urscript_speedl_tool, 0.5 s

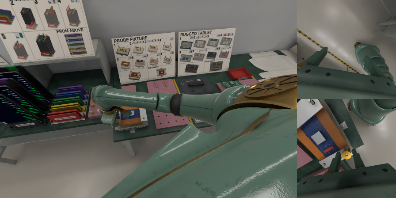R -161 549 267, 0 100 1, -14 1 -99, 34. L -535 425 -153, 0 100 0, 79 0 62, 110. Base. Head -38 53. Camera 624, 0 80 60, 100 0 0

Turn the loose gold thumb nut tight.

speedl(in_tool([-0.001, 0.000, -0.001, -0.01, 0.00, -0.92]), a=5) # right
rq_move(245) # right
speedl(in_tool([0.000, 0.000, 0.000, 0.00, 0.00, 0.00]), a=5) # left
rq_move(0) # left
set_base([0.000, 0.000, 0.000])
set_head([0.00, 0.00])
